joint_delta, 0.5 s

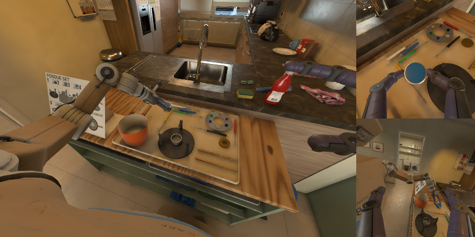R joints 121 66 -108 130 5 31 -172, 289 -76 487, -6 100 -7, 99 7 13, 126, tips 0 -74 146, 0 74 147. L joints 49 39 -20 85 -79 -27 155, 551 287 157, 54 -39 -75, -59 -81 -1, 44, tips 0 30 146, 0 -30 147. Torso joints 533. Base. Head 22 45. Camera 94 31 584, 65 27 -71, 38 -93 0

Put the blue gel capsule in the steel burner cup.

R499500499501500499498500 L535561311562555721405485t500490498i500514497 T501 B500500500 E500499
